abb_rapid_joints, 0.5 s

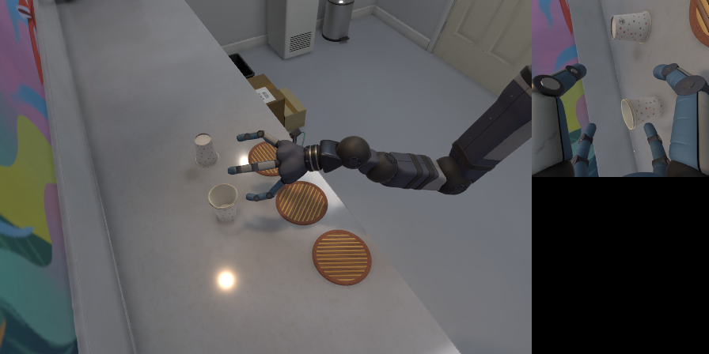R joints 21 6 111 18 -46 -142, 489 -267 120, 78 -52 -34, 21 73 -65, 126, tips 0 -72 147, 70 0 146, 0 70 146, -72 0 147. Torso joints 421. Base. Camera 660 182 711, -27 -54 -80, -89 45 -1
MoveAbsJ [20.9,6.3,110.9,17.6,-46.1,-141.8], vmax, fine, tool0;
g_MoveTo 126.5;
Set_thumb [0.0,-72.1,146.6];
Set_index [70.4,0.0,146.4];
Set_middle [0.0,70.4,146.4];
Set_ring [-72.1,0.0,146.8];
Set_torso [421.1];
Set_base [0.0,0.0,0.0];

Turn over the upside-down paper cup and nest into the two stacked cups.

MoveAbsJ [26.0,8.4,90.7,20.8,-13.7,-138.3], vmax, fine, tool0;
g_MoveTo 126.4;
Set_thumb [0.0,-71.4,146.6];
Set_index [70.7,0.0,146.3];
Set_middle [0.0,70.7,146.3];
Set_ring [-71.7,-0.1,146.7];
